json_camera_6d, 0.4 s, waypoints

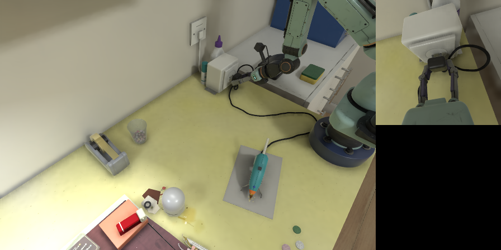R 192 -172 857, -59 7 81, 64 -57 51, 35. Camera 579, 0 -67 -74
{"arm": {"position": [0.192, -0.172, 0.857], "rotation": [-0.493, -0.819, -0.294, 0.641, -0.570, 0.515], "gripper": 0.035}}

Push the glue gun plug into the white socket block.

{"arm": {"position": [0.185, -0.178, 0.861], "rotation": [-0.488, -0.820, -0.300, 0.641, -0.570, 0.514], "gripper": 0.025}}
